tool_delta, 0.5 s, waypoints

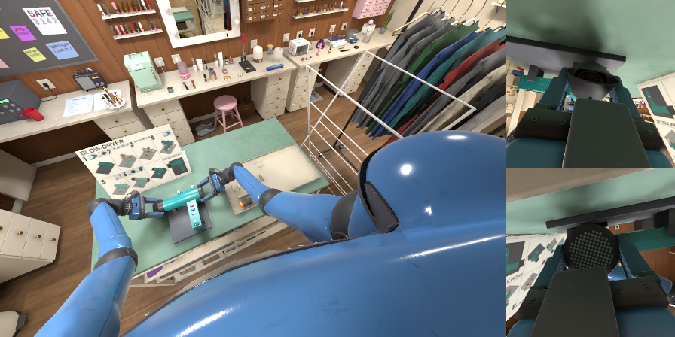R -267 804 387, -83 42 -36, 40 0 -92, 80. L -462 799 303, 63 73 28, -40 -1 91, 65. Base. Camera 860, 0 83 56, 100 0 0

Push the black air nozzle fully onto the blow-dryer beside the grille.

R497496509499501499491 L494499507499500498490 B500500500
